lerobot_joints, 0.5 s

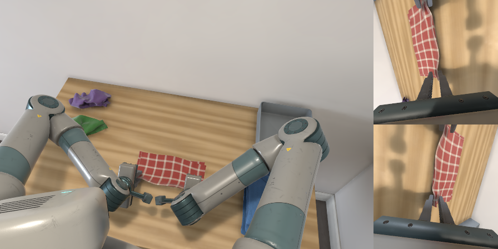R joints 87 18 -131 143 -154 93 43, 447 -94 32, 58 4 -81, 81 7 59, 18. L joints 70 24 -114 144 24 -110 34, 431 110 32, 59 5 -81, -81 -6 -59, 18. Torso joints 713. Base. Camera 55 -149 961, 57 13 -81, 26 -97 2
{"right_j1.pos": 86.6, "right_j2.pos": 17.9, "right_j3.pos": -130.6, "right_j4.pos": 142.6, "right_j5.pos": -154.4, "right_j6.pos": 93.2, "right_j7.pos": 42.8, "right_grip.pos": 14, "left_j1.pos": 69.9, "left_j2.pos": 24.4, "left_j3.pos": -113.7, "left_j4.pos": 143.9, "left_j5.pos": 24.4, "left_j6.pos": -109.7, "left_j7.pos": 34.4, "left_grip.pos": 14, "t1.pos": 713.0, "forward.pos": 0.0, "left.pos": 0.0, "turn_left.pos": 0.0}

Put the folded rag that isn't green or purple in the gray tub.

{"right_j1.pos": 99.4, "right_j2.pos": 21.5, "right_j3.pos": -124.3, "right_j4.pos": 139.6, "right_j5.pos": -127.7, "right_j6.pos": 72.2, "right_j7.pos": 23.1, "right_grip.pos": 20, "left_j1.pos": 78.6, "left_j2.pos": 32.7, "left_j3.pos": -98.4, "left_j4.pos": 143.1, "left_j5.pos": 56.7, "left_j6.pos": -96.7, "left_j7.pos": 24.9, "left_grip.pos": 20, "t1.pos": 714.1, "forward.pos": 0.0, "left.pos": 0.0, "turn_left.pos": 0.0}
